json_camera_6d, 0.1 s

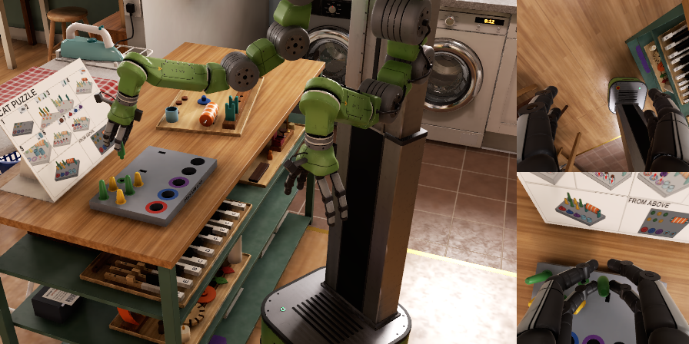R -421 -87 1825, -34 76 55, 18 -52 83, 12, tips 18 -14 147, 18 14 147, -18 15 147, -18 -15 147. L 127 67 1392, 0 85 53, -59 -43 68, 126, tips 18 74 147, 18 -74 147, -18 -74 147, -18 74 147. Base. Camera 1016, 1 -85 -53
{"right": {"position": [-0.421, -0.087, 1.825], "rotation": [-0.924, -0.381, -0.041, 0.179, -0.522, 0.834], "gripper": 0.012, "thumb": [0.018, -0.014, 0.147], "index": [0.018, 0.014, 0.147], "middle": [-0.018, 0.015, 0.147], "ring": [-0.018, -0.015, 0.147]}, "left": {"position": [0.127, 0.067, 1.392], "rotation": [-0.807, 0.308, -0.504, -0.591, -0.427, 0.685], "gripper": 0.126, "thumb": [0.018, 0.074, 0.147], "index": [0.018, -0.074, 0.147], "middle": [-0.018, -0.074, 0.147], "ring": [-0.018, 0.074, 0.147]}, "base": [0.000, 0.000, 0.000]}

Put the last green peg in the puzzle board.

{"right": {"position": [-0.419, -0.057, 1.801], "rotation": [-0.935, -0.333, -0.125, 0.074, -0.525, 0.848], "gripper": 0.012, "thumb": [0.018, -0.014, 0.147], "index": [0.018, 0.015, 0.147], "middle": [-0.018, 0.004, 0.143], "ring": [-0.018, -0.004, 0.143]}, "left": {"position": [0.127, 0.067, 1.392], "rotation": [-0.807, 0.309, -0.503, -0.591, -0.427, 0.684], "gripper": 0.126, "thumb": [0.018, 0.074, 0.147], "index": [0.018, -0.074, 0.147], "middle": [-0.018, -0.074, 0.147], "ring": [-0.018, 0.074, 0.147]}, "base": [0.000, 0.000, 0.000]}
